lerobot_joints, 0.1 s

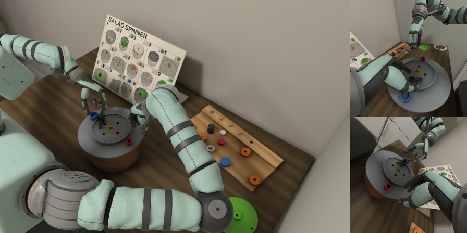R joints 63 70 -31 128 127 -86 14, 396 -138 188, 0 0 -100, 16 99 0, 26, tips 12 20 105, 20 59 105, 5 59 105. L joints 71 66 -52 133 107 -53 63, 356 25 182, -44 -45 -78, -71 70 0, 19, tips 13 -17 105, 13 -61 105, 5 -37 63. Torso joints 187. Base. Camera -8 -572 878, 54 40 -74, 62 -78 3
{"right_j1.pos": 62.7, "right_j2.pos": 70.0, "right_j3.pos": -30.7, "right_j4.pos": 128.2, "right_j5.pos": 127.0, "right_j6.pos": -86.2, "right_j7.pos": 13.8, "right_grip.pos": 33, "right_thumb_x.pos": 12.2, "right_thumb_y.pos": 19.7, "right_thumb_z.pos": 104.8, "right_index_x.pos": 20.1, "right_index_y.pos": 58.9, "right_index_z.pos": 105.4, "right_middle_x.pos": 5.3, "right_middle_y.pos": 58.6, "right_middle_z.pos": 105.1, "left_j1.pos": 71.5, "left_j2.pos": 66.3, "left_j3.pos": -51.6, "left_j4.pos": 133.4, "left_j5.pos": 106.8, "left_j6.pos": -53.2, "left_j7.pos": 62.7, "left_grip.pos": 24, "left_thumb_x.pos": 12.9, "left_thumb_y.pos": -17.2, "left_thumb_z.pos": 104.6, "left_index_x.pos": 12.9, "left_index_y.pos": -61.3, "left_index_z.pos": 105.3, "left_middle_x.pos": 5.4, "left_middle_y.pos": -36.8, "left_middle_z.pos": 62.8, "t1.pos": 187.4, "forward.pos": 0.0, "left.pos": 0.0, "turn_left.pos": 0.0}

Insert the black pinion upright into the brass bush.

{"right_j1.pos": 62.7, "right_j2.pos": 69.9, "right_j3.pos": -30.7, "right_j4.pos": 128.1, "right_j5.pos": 127.1, "right_j6.pos": -86.2, "right_j7.pos": 13.8, "right_grip.pos": 33, "right_thumb_x.pos": 12.3, "right_thumb_y.pos": 19.6, "right_thumb_z.pos": 104.7, "right_index_x.pos": 20.9, "right_index_y.pos": 58.3, "right_index_z.pos": 105.2, "right_middle_x.pos": 5.3, "right_middle_y.pos": 59.0, "right_middle_z.pos": 105.7, "left_j1.pos": 71.5, "left_j2.pos": 63.0, "left_j3.pos": -52.8, "left_j4.pos": 130.0, "left_j5.pos": 108.3, "left_j6.pos": -54.6, "left_j7.pos": 57.9, "left_grip.pos": 24, "left_thumb_x.pos": 12.7, "left_thumb_y.pos": -16.3, "left_thumb_z.pos": 104.7, "left_index_x.pos": 12.7, "left_index_y.pos": -61.1, "left_index_z.pos": 105.4, "left_middle_x.pos": 5.4, "left_middle_y.pos": -36.8, "left_middle_z.pos": 63.1, "t1.pos": 187.3, "forward.pos": 0.0, "left.pos": 0.1, "turn_left.pos": 0.0}
